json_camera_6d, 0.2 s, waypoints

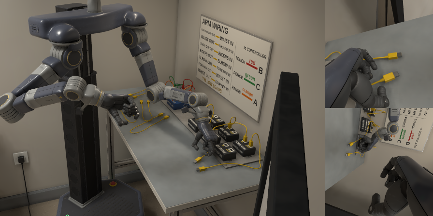R -106 52 1238, 66 72 -21, 59 -33 73, 23, tips 16 20 106, 16 74 107, 7 43 74, -10 40 66, -22 39 60. L 166 198 1470, -26 94 24, -65 -35 67, 24, tips 16 -19 107, 16 -74 107, 6 -44 74, -10 -40 67, -22 -39 60. Base. Camera 1637, 3 -90 -43
{"right": {"position": [-0.106, 0.052, 1.238], "rotation": [-0.452, 0.614, 0.647, 0.595, -0.333, 0.732], "gripper": 0.023, "thumb": [0.016, 0.020, 0.106], "index": [0.016, 0.074, 0.107], "middle": [0.007, 0.043, 0.074], "ring": [-0.010, 0.040, 0.066], "little": [-0.022, 0.039, 0.060]}, "left": {"position": [0.166, 0.198, 1.470], "rotation": [-0.715, -0.021, -0.699, -0.650, -0.351, 0.674], "gripper": 0.024, "thumb": [0.016, -0.019, 0.107], "index": [0.016, -0.074, 0.107], "middle": [0.006, -0.044, 0.074], "ring": [-0.010, -0.040, 0.067], "little": [-0.022, -0.039, 0.060]}, "base": [0.000, 0.000, 0.000]}

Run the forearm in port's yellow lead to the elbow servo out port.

{"right": {"position": [-0.106, 0.052, 1.239], "rotation": [-0.452, 0.614, 0.647, 0.595, -0.333, 0.732], "gripper": 0.023, "thumb": [0.016, 0.020, 0.107], "index": [0.017, 0.075, 0.107], "middle": [0.007, 0.043, 0.074], "ring": [-0.010, 0.040, 0.066], "little": [-0.022, 0.039, 0.060]}, "left": {"position": [0.166, 0.199, 1.470], "rotation": [-0.716, -0.018, -0.698, -0.650, -0.347, 0.676], "gripper": 0.025, "thumb": [0.016, -0.019, 0.106], "index": [0.016, -0.075, 0.108], "middle": [0.006, -0.044, 0.075], "ring": [-0.010, -0.040, 0.067], "little": [-0.021, -0.039, 0.060]}, "base": [0.000, 0.000, -0.001]}
